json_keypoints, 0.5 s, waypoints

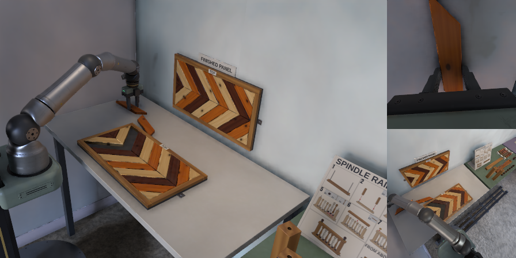R 687 243 15, 0 0 -100, 100 5 0, 43. Base. Camera -310 -1264 888, 61 62 -49, 74 -67 6
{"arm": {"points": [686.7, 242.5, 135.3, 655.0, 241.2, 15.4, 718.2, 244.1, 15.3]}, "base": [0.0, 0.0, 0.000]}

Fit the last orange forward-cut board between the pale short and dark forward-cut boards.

{"arm": {"points": [662.8, 211.0, 175.5, 636.2, 212.3, 55.5, 689.5, 209.9, 55.5]}, "base": [0.0, 0.1, 0.000]}
